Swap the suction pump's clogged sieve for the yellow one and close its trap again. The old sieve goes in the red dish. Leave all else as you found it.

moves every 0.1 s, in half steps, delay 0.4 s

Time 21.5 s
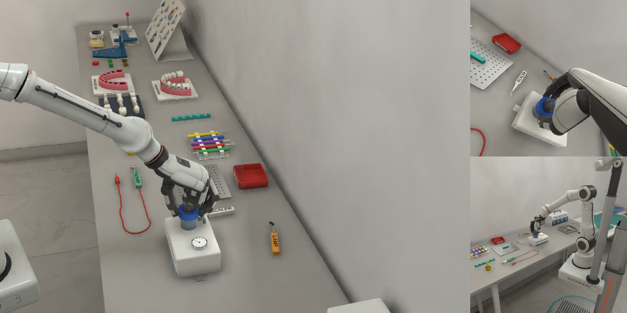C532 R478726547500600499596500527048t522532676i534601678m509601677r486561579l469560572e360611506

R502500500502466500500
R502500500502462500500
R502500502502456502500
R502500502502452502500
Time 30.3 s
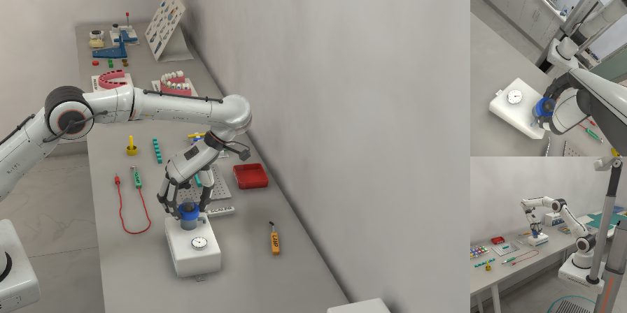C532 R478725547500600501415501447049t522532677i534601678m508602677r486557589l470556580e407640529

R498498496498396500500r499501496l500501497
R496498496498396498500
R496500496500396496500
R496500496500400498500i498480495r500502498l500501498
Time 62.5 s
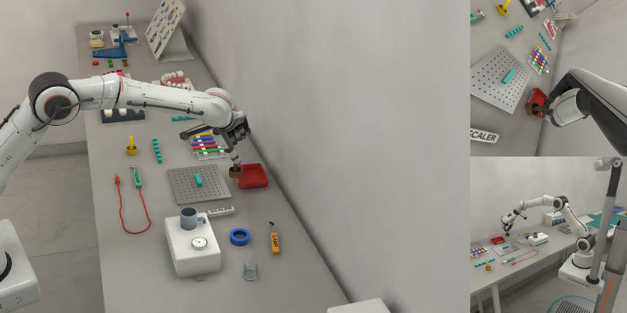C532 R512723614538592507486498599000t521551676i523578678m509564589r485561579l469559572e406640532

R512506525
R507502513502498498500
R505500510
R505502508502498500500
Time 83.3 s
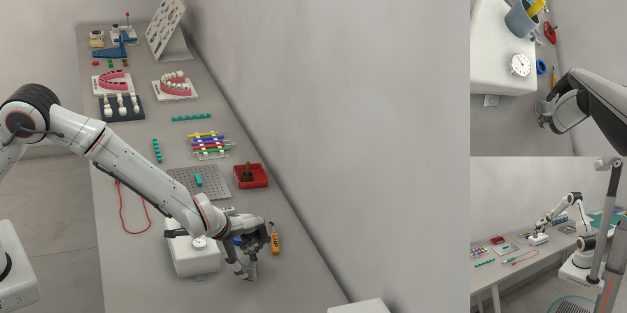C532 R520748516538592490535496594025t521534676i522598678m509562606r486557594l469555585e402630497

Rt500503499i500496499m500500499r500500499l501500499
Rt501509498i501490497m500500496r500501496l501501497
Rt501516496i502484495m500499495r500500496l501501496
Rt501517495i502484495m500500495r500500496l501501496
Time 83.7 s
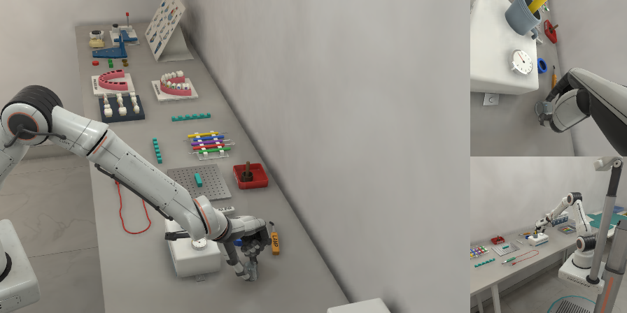C532 R520748516538592490535496594019t521538677i522593679m509562606r486557594l469555585e402630497

Rt501518496i502484496m500500495r500500496l501501496
Rt502518496m500500495r500500496
R498496500t502517496m500500496r500501496l500501497
R496496500m500500496r500501496l500500497
Rm500500496r499501496l500501497
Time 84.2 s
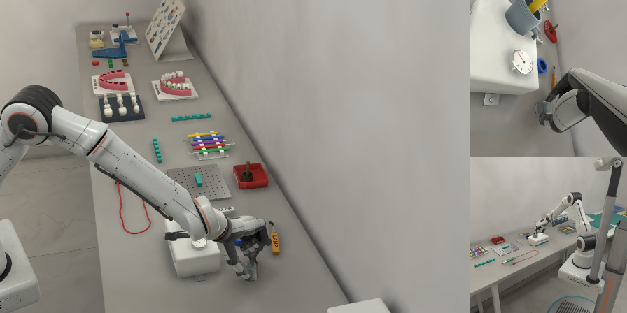C532 R520748516538592490535496594016t521539676i522591678m509562600r486557589l470557581e402630497

Rm500500496r499501496l500501497
Rm500501496r499501497l500501497
hold
R498492500m500502498r500502498l500501498
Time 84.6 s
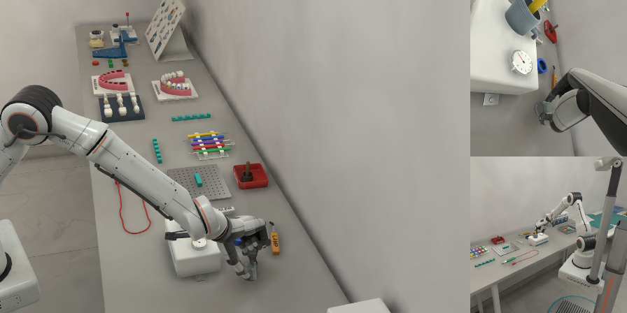C532 R519748516538592490535496594016t521539676i521591678m510562595r486558584l470558576e402630497

R498480500
R496460500500498500500
R490438503500496500500
R477424514500494500500
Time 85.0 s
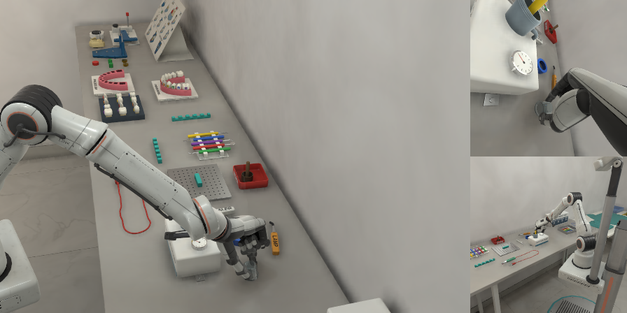C532 R519748516538592490535496594017t521539676i521591678m510563590r486559581l469559573e402630497

R458418528498492500500
R440424542498490502500
R428436549500490502500
R423446554500488502500
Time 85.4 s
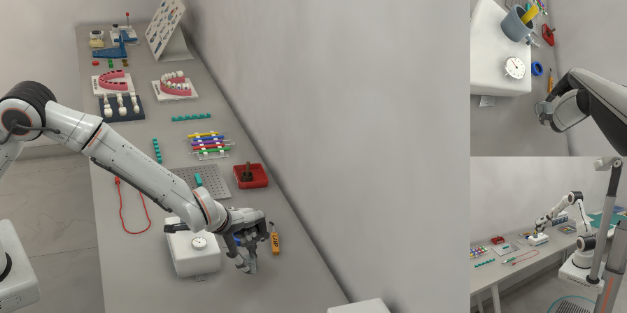C532 R518738517539592491533496594017t521539676i521591678m510564589r486560580l469560572e396625498

R421448554500488502500
R421446556500490502500
R423446554500490502500
R425450553502490502500
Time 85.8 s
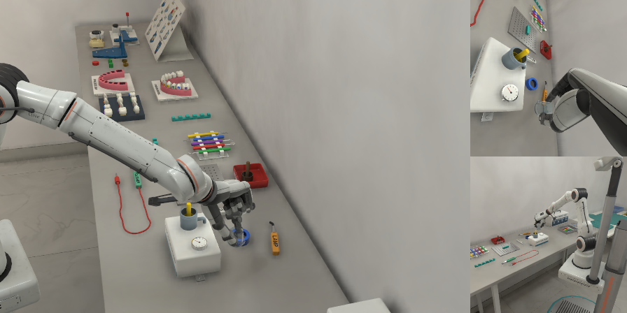C532 R506723526540591493526496597017t521539676i521591678m510564589r486560580l469560572e380617501

R430454549502490504500
R442470540500490504500
R457494530
R472514519500496502500
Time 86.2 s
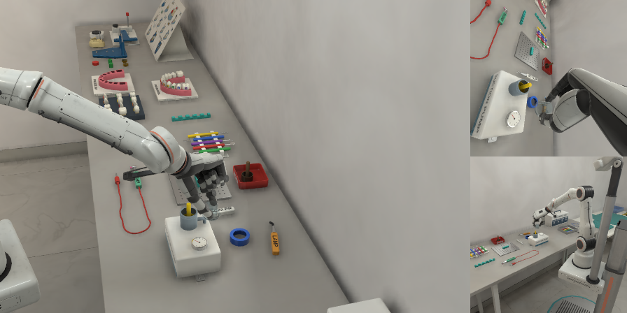C532 R489711538541591496518497598017t521539676i521591678m510564589r486560580l469560572e363612503

R487514509502496502500
R496512502
R500508498
hold
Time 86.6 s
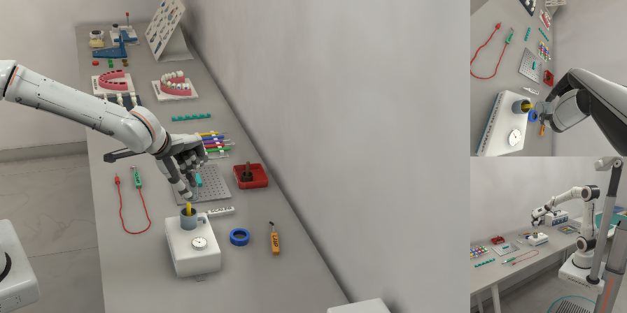C532 R478706546540592498513497599017t521539676i521591678m510564589r486560580l469560572e355611503

hold
hold
hold
hold
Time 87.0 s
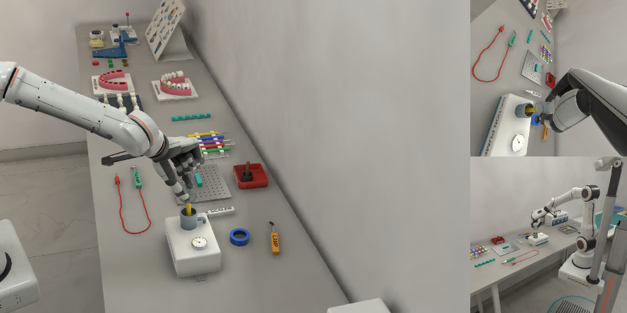C532 R477709547540592499512496599017t521539676i521591678m510564589r486560580l469560572e356611503

hold
hold
R500500500
hold
R500500498
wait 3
R500514500500500498500
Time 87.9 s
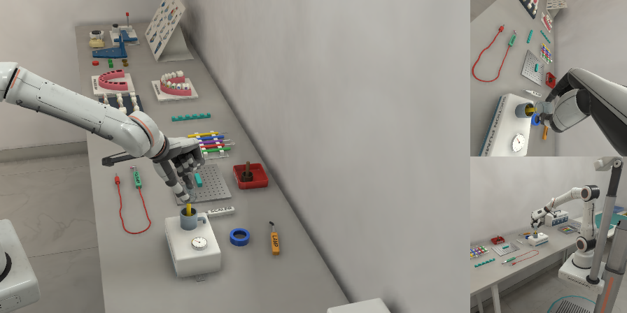C532 R477709547540592499512496599017t521539676i521591678m510564589r486560580l469560572e357611503

R502528500502500496500
R500534498501500492500
R496530498501500488500
R490526501500500484500
R490520501500500480500
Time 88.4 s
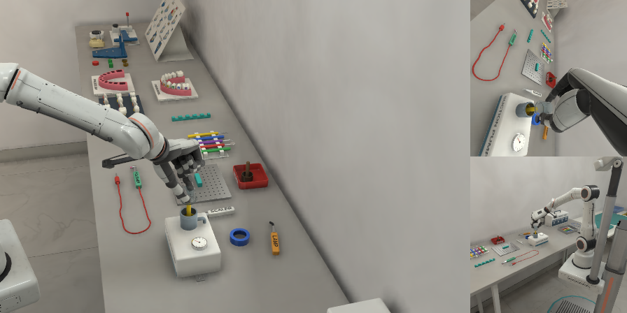C532 R477712547541591499511496599017t521539676i521591678m510564589r486560580l469560572e358611504

R492514499499500486500
R494510499499500492500
R496506498
R496504500
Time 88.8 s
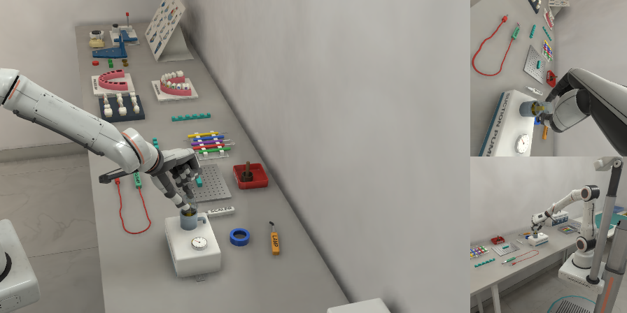C532 R477718547551586500511494599017t521539676i521591678m510564589r486560580l469560572e355611503

hold
R498502500500500502500
R498500498501500506500
R500498500501500510500
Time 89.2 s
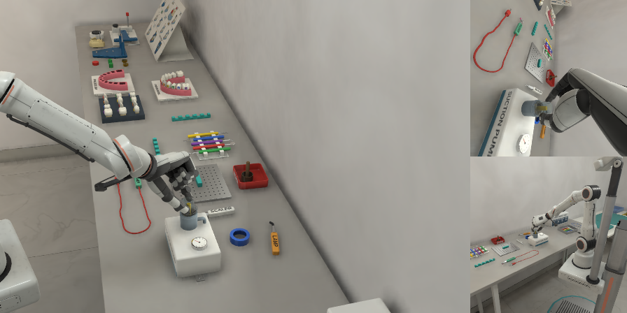C532 R476720547554584499511494599017t521539676i521591678m510564589r486560580l469560572e354611503

R506500499501500514500
R510502499500500516500
R510502499500500516500
R506500499499500514500
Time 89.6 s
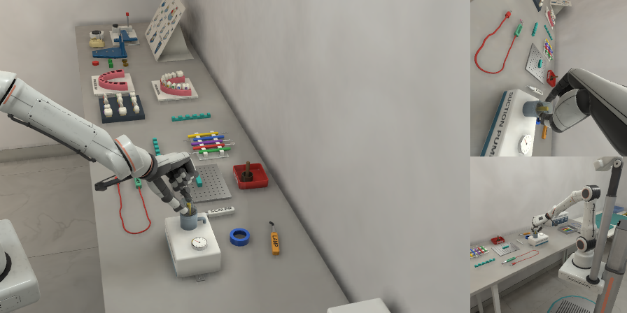C532 R476720547551586499511494599017t521539676i521591678m510564589r486560580l469560572e356611503

R502500498
R500500498
hold
hold
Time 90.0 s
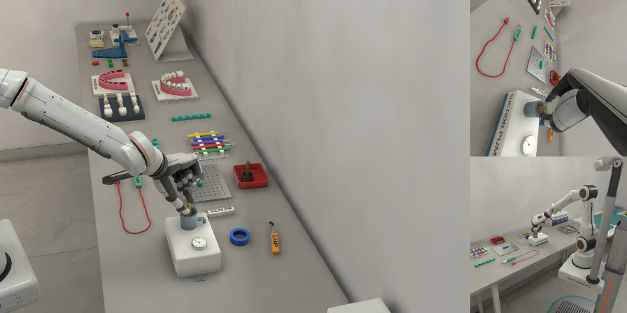C532 R477721547540592499511496599017t521539676i521591678m510564589r486560580l469560572e362612504

Rt501508498i501492498
R500500498500498500500t500499500i500499500
Ri500501500
R500500500500498500500t500499500i500502500
Rt500499500i500502500
R500498498t500498500i500502500
